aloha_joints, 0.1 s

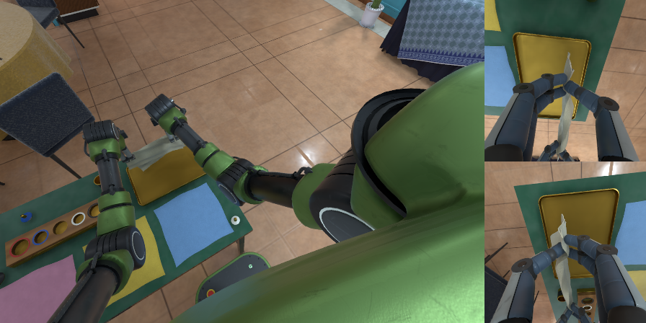R joints -15 32 70 -11 -63 -163, 708 -78 165, 0 -1 -100, -100 1 0, 0, tips 0 -6 142, 12 7 144, -12 7 144. L joints -11 31 72 -8 -63 -168, 710 107 165, 0 0 -100, 100 -1 0, 0, tips 0 7 142, 12 -5 143, -12 -5 144. Torso joints 713. Base. Head -32 60. Camera 92 -35 902, 42 -27 -87, -53 -85 0
[-0.201, 0.538, 1.252, -0.138, -1.104, -2.933, 0.00, 0.000, 0.007, 0.142, 0.012, -0.005, 0.143, -0.012, -0.005, 0.144, -0.256, 0.554, 1.227, -0.199, -1.108, -2.848, 0.00, 0.000, -0.006, 0.142, 0.012, 0.007, 0.144, -0.012, 0.007, 0.144, 0.713, 0.000, 0.000, 0.000, -0.559, 1.047]

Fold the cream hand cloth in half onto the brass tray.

[-0.200, 0.538, 1.252, -0.138, -1.104, -2.933, 0.00, 0.000, -0.010, 0.133, 0.012, 0.007, 0.138, -0.012, 0.007, 0.138, -0.256, 0.554, 1.227, -0.199, -1.108, -2.848, 0.00, 0.000, 0.010, 0.133, 0.012, -0.006, 0.138, -0.012, -0.007, 0.137, 0.713, 0.000, 0.000, 0.000, -0.557, 1.047]
